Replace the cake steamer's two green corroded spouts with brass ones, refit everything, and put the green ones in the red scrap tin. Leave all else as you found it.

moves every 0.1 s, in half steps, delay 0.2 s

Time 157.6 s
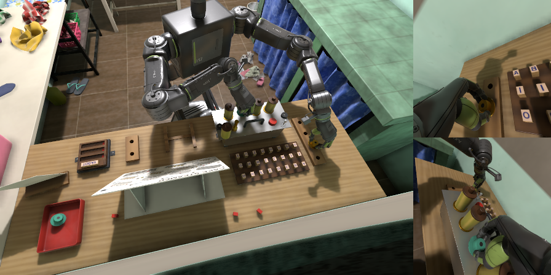C562 R541674379500600500577500436023t515525624i524563625m506563625r490542556l478542551e457632354 L626697349500600500437500577023t515472624i523434625m505434625r490457556l478458551e607645445

R486414498 L469418512500504500500t500481494m501510496
R460430489500504500500 L452430518500518500500
R431448480500510500500 L438442521500530500500
R410468474500514500500 L421454527500534500500
R402486471500514500500 L411462531500536500500
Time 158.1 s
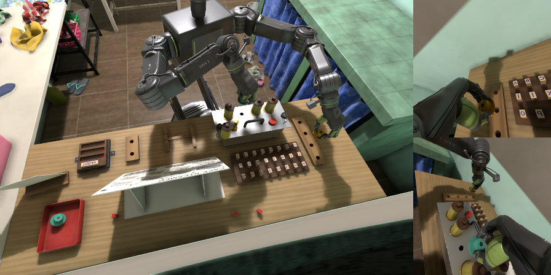C562 R536653377500600500576500434023t515525624i524563625m506563625r490542556l478542551e450622355 L618676352500600500444500583024t515472624i524434625m506433625r490457556l478458551e609636449

R398494470500512500500 L409464531500536500500
R398494468500514500500 L409464533500536502500
R400494468500514500500e396514524 L407466533500536502500
R400494470500514502500e395512533 L407466533500536500500
R400492472500512502500 L407466533502536500500
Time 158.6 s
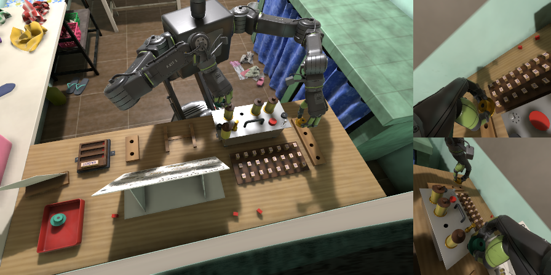C562 R509650368501600500566499425023t515525624i524563625m506563625r490542556l478542551e422625358 L594666360500600499475501597024t515472624i524434625m507433625r490457556l478458551e612633456

R400492472500512500500 L409466533502536502500
R400494470500514500500 L409466533500536502500
R402494469500514502500 L409466533500536502500
R404496469500514502500 L411466535500536502500
R403496465500514502500 L411466535500536502500
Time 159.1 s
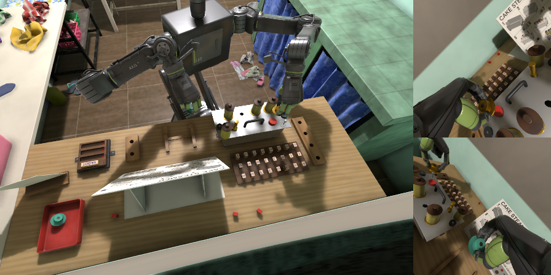C562 R481649360501600500556500417023t515525624i524563625m506563625r490542556l478542551e395632372 L569657369500600500509500600024t515472624i524434625m507433625r490457556l478458551e611630454

R403496463500514500500 L417474532500536500500
R405496461498514500500 L425488529500534500500
R407498459496514500500 L437518526500526502500
R408498458494514501500 L450550520500518502500
R408500456492516501500t501521494m500490496r500501499 L473578511
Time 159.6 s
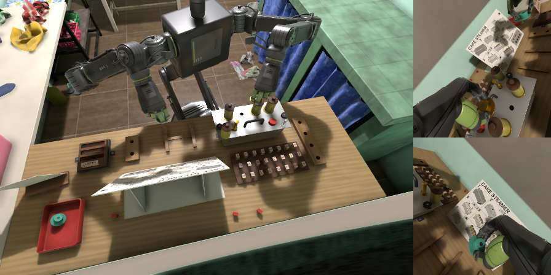C562 R454649349501600500545499411023t515525624i524563625m506563625r490542556l478542551e378639391 L546652377500600500541500591024t515472624i524434625m507433625r490457556l478458551e608629449

R410500454490518499500e474520555 L493588505500502500500e502526500
R412502454488518499500e480522549 L500580504e507538505
R412502452488518499500 L500558504e507538505
R413504448488516499500 L500530504
R415504446488516497500
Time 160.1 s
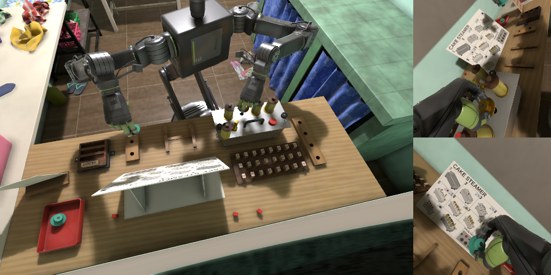C562 R429650335501600491530491405023t514525624i524563625m506563625r490543556l478542551e372644405 L540673379500600500546500589024t515472624i524434625m507433625r490457556l478458551e609639449

R417506445488518497500
R417506445488518499500
R417506445488518499500
R417506445488518499500
R419508443488518499500e502508498
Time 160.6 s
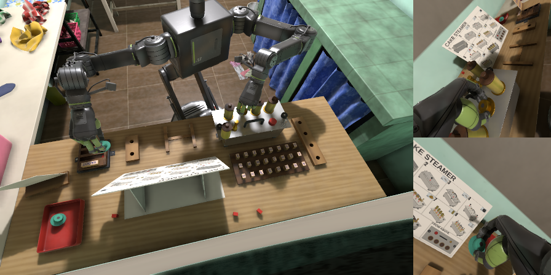C562 R405652319500598481514481403023t514525624i524563625m506563625r490543556l478542551e370645411 L540675379500600500546500589024t515472624i524434625m507433625r490457556l478458551e609639450

R423512441488518497500
R430518436486518498500
R436526433486518500500 Lt502481495
R445532428488516499500 L502498502
R453540425490512499500
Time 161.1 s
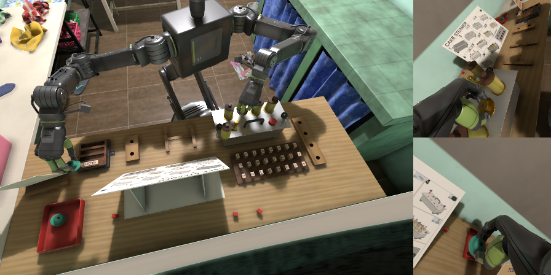C562 R382657302498595470497470405023t514525624i524563625m506563625r490543556l478542551e371645408 L540675379500600500546500589024t515472624i524434625m507433625r490457556l478458551e610639450

R463548422490508501500
R471554423492508501500
R483560423492506501500
R491564425492506501500
R495566426494506501500
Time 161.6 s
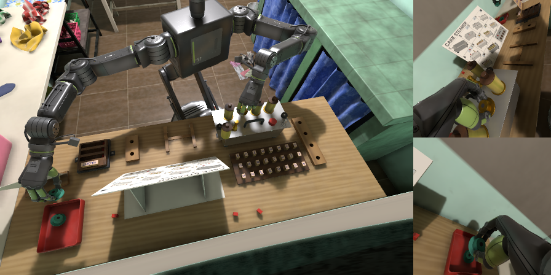C562 R370671280495593463488463408023t514525624i524563625m506563625r490543556l478542551e376642394 L540675379500600500546500589024t515472624i524434625m507433625r490457556l478458551e610639450

R498562430494504501500
R499550442494504501500
R501536458496504500500
R503518477
hold
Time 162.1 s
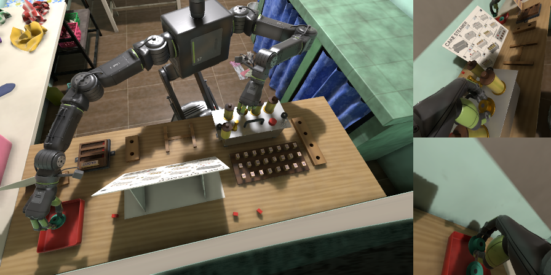C562 R367688262492591459484459410023t514525624i524563625m506563625r490543556l478542551e391644376 L541675379500600500546500589024t515472624i524434625m507433625r490457556l478458551e610639450

hold
R506494503498500500500
R504496504
hold
hold
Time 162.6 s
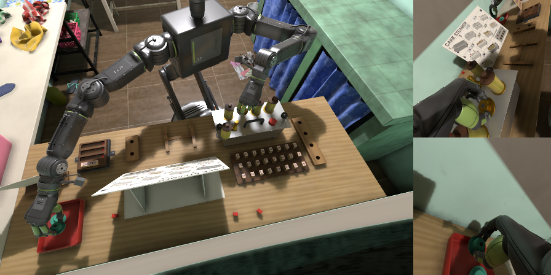C562 R367689260492591458483458411023t514525624i524563625m506563625r490543556l478542551e392645374 L541675379500600500546500589024t515472624i524434625m507433625r490457556l478458551e610639450

hold
hold
L502498504
hold
L502498504
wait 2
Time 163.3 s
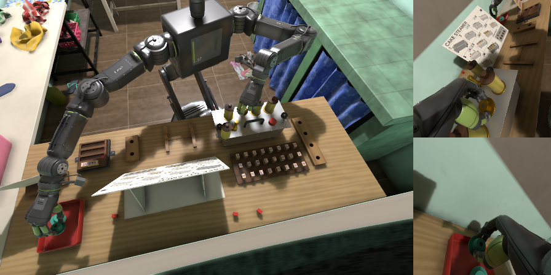C562 R367689259492591458483458411023t514525624i524563625m506563625r490543556l478542551e392645374 L541675379500600500546500589024t515472624i524434625m507433625r490457556l478458551e610639450

L500504502
L500512502
L500514502
L500514502
L500516502
L502514502
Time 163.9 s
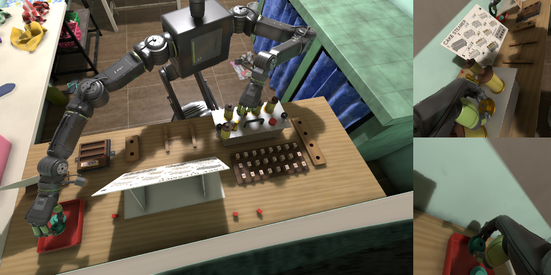C562 R367689259492591458483458411023t514525624i524563625m506563625r490543556l478542551e392645374 L541679379500600500546500589024t515472624i524434625m507433625r490457556l478458551e610641450

L502508504
hold
hold
hold
L500502502t500490498i499505499m500505498
Lt500499500i500501500m500501500
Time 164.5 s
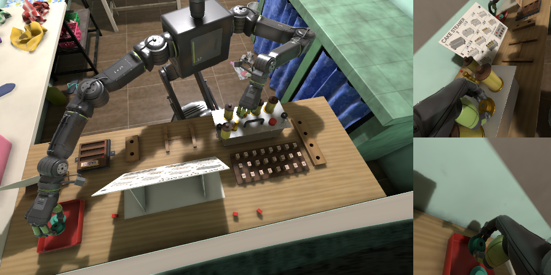C562 R367689260492591458483458411023t514525624i524563625m506563625r490543556l478542551e392645374 L541681379500600500546500589024t515472624i524434625m507434625r490457556l478458551e610642450

Lt500502500i500498500m500498500
Lt500504500i500496500m500496500
L500498504t500504500i500495500m500495500
L500492504m500497500
Li500497500m500499500
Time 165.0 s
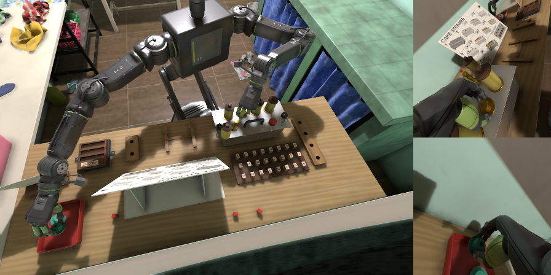C562 R367689259492591458483458411023t514525624i524563625m506563625r490543556l478542551e392645374 L541681379500600500546500589032t515477624i524431625m507429625r490457556l478458551e610642450

Lr500502504l500502504
Lr500501504l500501503
Lr500502507l501502506
L500494502m500499500
L500474502r500501505l500500503
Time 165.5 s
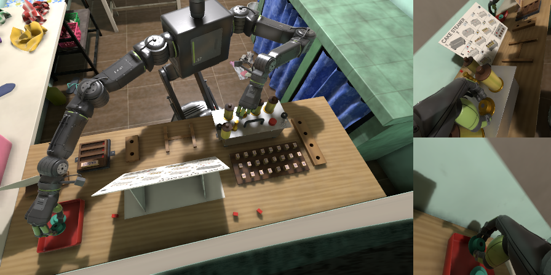C562 R367689259492591458483458411023t514525624i524563625m506563625r490543556l478542551e392645374 L541680379500600500546500589035t515478625i524428625m507428625r490459561l478460555e610642450

L500452502r500500502l500500502
L500430502r500500502l500500502
L502418502
L510416501
L522422497500498500500
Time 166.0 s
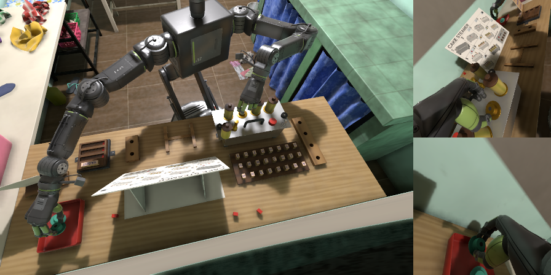C562 R367689259492591458483458411023t514525624i524563625m506563625r490543556l478542551e392645374 L541666379500600500546500589036t515478625i524428625m507427625r490460566l478461559e609635449

L545448491500488500500
L568478482500476500500
L582506478500470500500
L590526475500470500500
L592536475500470500500
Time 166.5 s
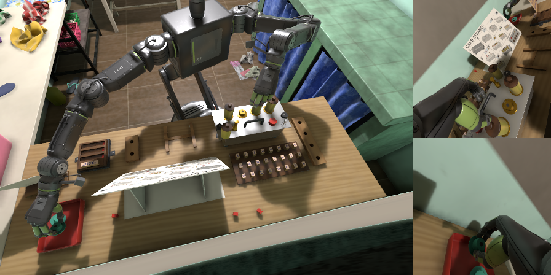C562 R367689260492591458483458411023t514525624i524563625m506563625r490543556l478542551e392645374 L555656374500600500532500595036t515478625i524428625m507427625r490460566l478461560e611631453

L592538475498472500500
L588536476498472500500
Rt503522494 L584534478500472498500
L570526482500478498500
L553520488500484500500
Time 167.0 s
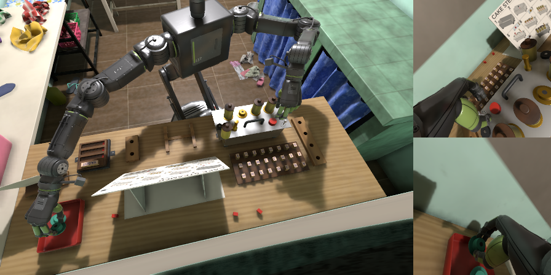C562 R367689260492591458483458411023t514525624i524563625m506563625r490543556l478542551e392645374 L579666367500600500505500600036t515478625i524428625m507427625r490460566l478461560e614636458

L528510495
L510500501498496498500
hold
L498496504500500500500
hold
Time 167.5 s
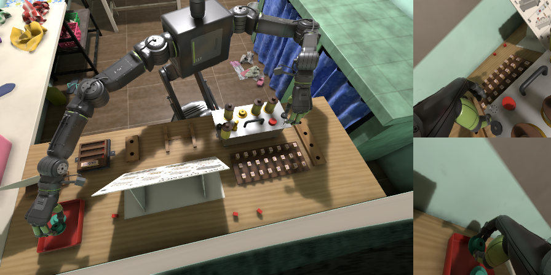C562 R367689260492591458483458411023t515525624i524563625m506563625r490543556l478542551e392645374 L587669365500600500497500600036t515478625i524428625m507427625r490460566l478461560e614638459

L500498502
hold
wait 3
L500510502t500494500i500504500m500504500
L500522500
L500528500i500504500m500504500
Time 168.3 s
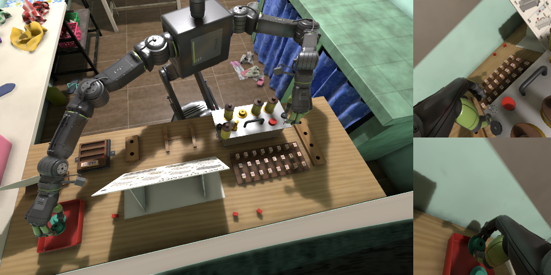C562 R367689260492591458483458411023t515525624i524563625m506563625r490543556l478542551e392645374 L586669365500600500497500600035t515478625i524428625m507427625r490460566l478461560e614638459

L500526500t500499499i500499500m500499500
L502514502t500494499i500502500m500502500r500500499l500500499
L500504504t500499500m500503500r499500500l501500500
Rt501522494m500491497 Lt501494499i500503500r500500499l501500499
Lt500502500i500501500r500500501l500500501
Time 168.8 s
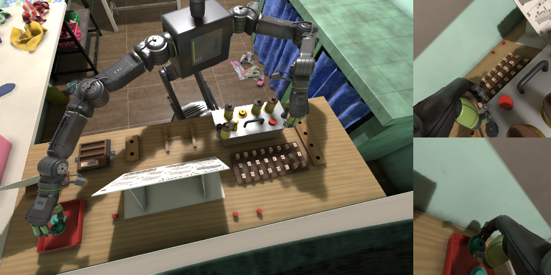C562 R367689260492591458483458411023t515525624i524563625m506563625r490543556l478542551e392645374 L586676364500600500497500600023t515470624i524433625m507432625r490460566l478461559e614640459

L502498502t500498500i500504500m500504500
Li500504500
L500500502i500505500m500504500
Lt500497500i500505500m500504500
Li500505500m500504500
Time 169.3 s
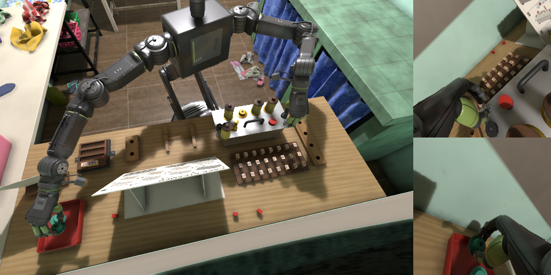C562 R367689260492591458483458411023t514525624i524563625m506563626r490543556l478542551e392645374 L586676364500600500497500600016t515468624i524438625m507437625r490460567l478461560e614641459

Lt500497500i500504500m500504500
Lt500497500m500504500
hold
Lt500499500i500501500m500501500r500500499l501500499
Lt500495498i499503499m499502499r500500497l501500498
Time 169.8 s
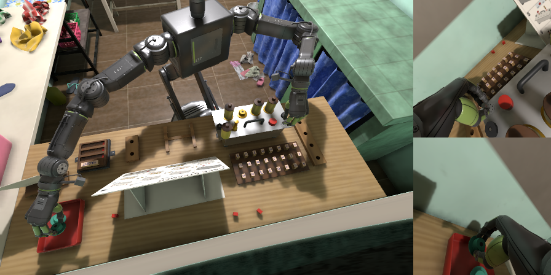C562 R367689260492591458483458411023t514525624i524563625m506563626r490543556l478542551e392645374 L586676364500600500497500600007t515465624i524444625m507443625r490460567l478461560e614641459

Lt500494498i499504499l501500497
Lt500493498i499504499m500504498r500500497
Lr500500497l501500497
Lr500500497
Li500503499r500500497l500500498
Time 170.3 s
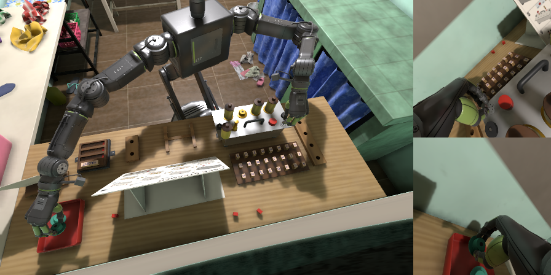C562 R367689260492591458483458411023t514525624i524563625m506563626r490543556l478542551e392645374 L586676364500600500497500600004t515463624i523445625m506443625r490460563l479461557e614641459

L500494504r500500497l500500498
L498474504
Rt503522494m500490496 L495452505500502500500r500499498l500499498
L475438511500508500500e495468493
L452432518498516500500e493462491
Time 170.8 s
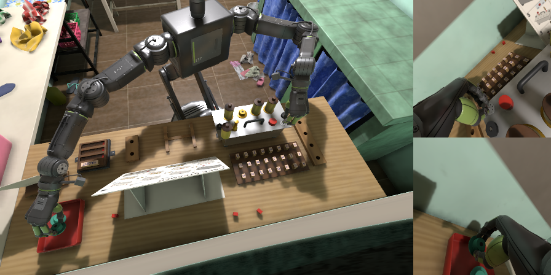C562 R367689260492591458483458411023t514525624i524563625m506563626r490543556l478542551e392645374 L586672364500600500497500600004t515463624i524446625m507443625r490460559l479461553e614638458

L428442525500524500500r499499499l500499499
L413454530500528500500
L409460533500530500500
L409464533500530500500m499504498r500499499
L409462533500530500500
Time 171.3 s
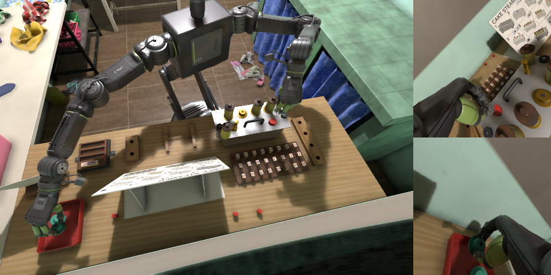C562 R367689260492591458483458411023t515525624i524563625m506563626r490543556l478542551e392645374 L568658370500600500517500599004t515463624i524446625m507443625r490459557l478459552e612631456

L409468533500530502500
L419492530500526502500
L434520524500522500500
L461538515500514502500
L487544508
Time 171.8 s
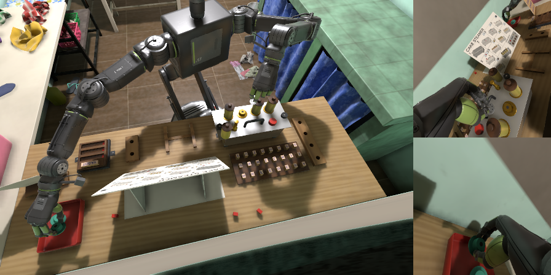C562 R367689260492591458483458411023t515525624i524563625m506563626r490543556l478542551e392645374 L544652378501600500543500590004t515463624i524446625m506443625r490458557l478459552e608629449

L500530504
L502510504
hold
hold
hold
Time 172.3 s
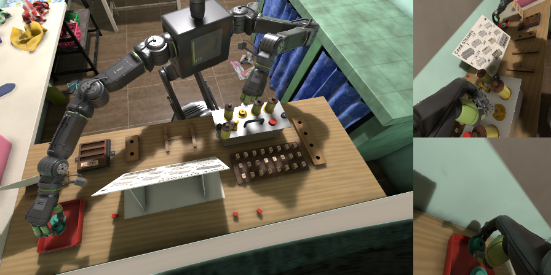C562 R367689259492591458483458411023t515525624i524563625m506563626r490543556l478542551e392645374 L541660379500600500546500589004t515463624i524446625m506443625r490458557l478459552e608632449

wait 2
L500514502
L500528500
L500534500
L500532502
L500528504
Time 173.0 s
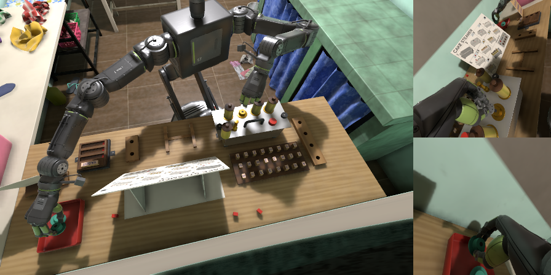C562 R367689260492591458483458411023t515525624i524563625m506563626r490543556l478542551e392645374 L541664378500600500546500589004t515463624i524446625m506443625r490458557l478459552e609635449

L500522504
L500516502
L500510502
hold
hold
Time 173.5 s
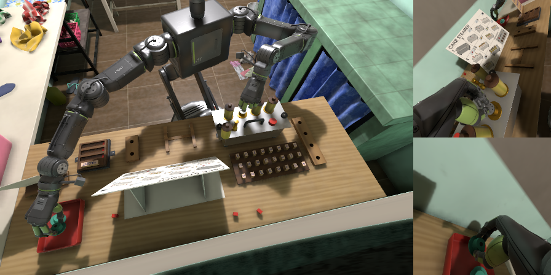C562 R367689260492591458483458411023t515525624i524563625m506563626r490543556l478542551e392645374 L541671378500600500546500589004t515463624i524446625m506443625r490458557l478459552e609638449

hold
Lt500497499i499502499m500502499
L500500502t499500500i500501500m500501500
Lt500502500i500498500m500498500
Lt500504500i500495500m500495500
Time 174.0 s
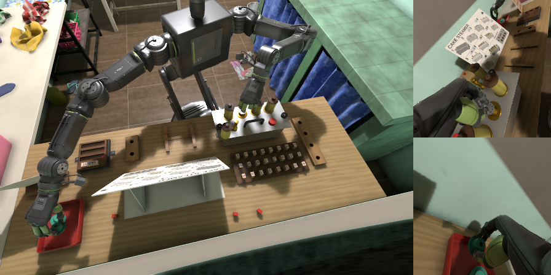C562 R367689260492591458483458411023t515525624i524563625m506563626r490543556l478542551e392645374 L541671378500600500546500589004t515464624i524446625m506443625r490458557l478459552e609638449

Rt504522494 Lt500508500i501488500m500491500r500501502l500500502
Li500490500r500500504l500501504
Lt500504500r500501503l500501503
Lr500501506l501502503
Ll501501504
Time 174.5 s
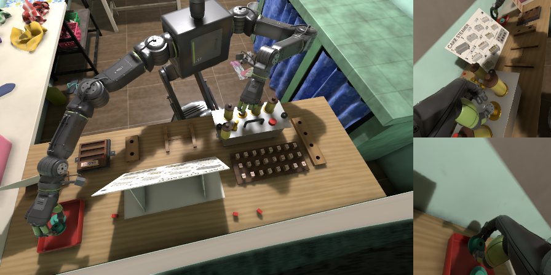C562 R367689259492591458483458411023t516524624i524563625m506563626r490543556l478542551e392645374 L541672378500600500546500589023t515472624i524435625m506434625r490459560l478460555e609639449

Lm501500500r500500504l501501504
L502494504t500507500i500493500m501493500r500500502l500500502
Rt501522493 L500476502t500516500i500484500m500484500l500500501
L498456496
L484444480t500509500
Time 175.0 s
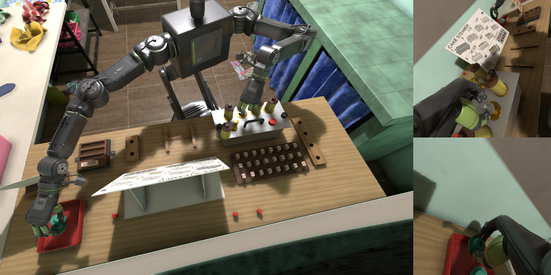C562 R367689259492591458483458411023t516524624i524563625m506563626r490543556l478542551e392645374 L541670378499600500546500589038t515479624i524427625m506426625r490460566l478461559e609638449

L469444459e462458450
R502496504 L455462439500500498500
L447480426
L444488422
L447486428
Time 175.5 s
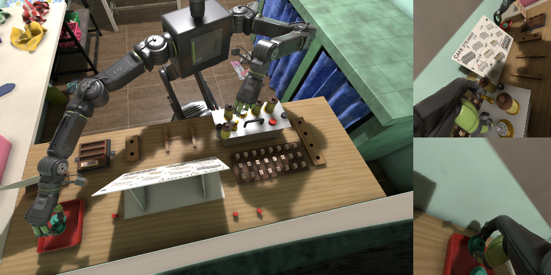C562 R367689260492591458483458411023t516525624i524563625m506563626r490543556l478542551e392645374 L531659365500600501546499589055t515488624i524418625m506418625r490460566l478461559e598629436

L457490443
L469492459
L486494480
hold
hold
